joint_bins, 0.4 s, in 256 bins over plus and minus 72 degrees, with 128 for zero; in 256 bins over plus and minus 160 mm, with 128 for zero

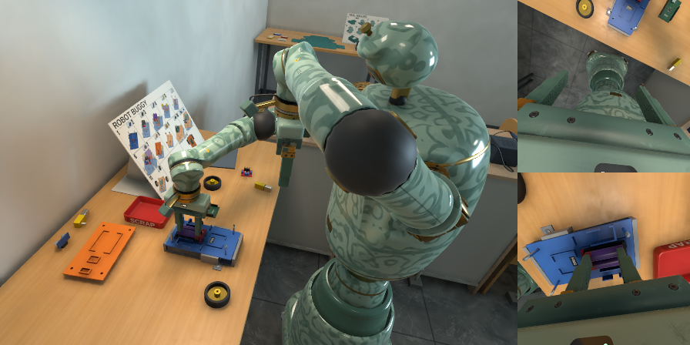R joints 85 -6 -82 52 -141 107 125, 556 44 74, 0 0 -100, 98 -21 0, 42. L joints 142 33 -98 121 162 -104 117, 333 103 350, 0 0 -100, 0 -100 0, 110. Torso joints 294. Base. Camera 413 679 728, -4 -82 -57, -100 -1 9

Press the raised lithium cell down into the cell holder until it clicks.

126 127 128 126 128 126 128 96 128 128 128 128 128 128 128 255 128 128 128 128
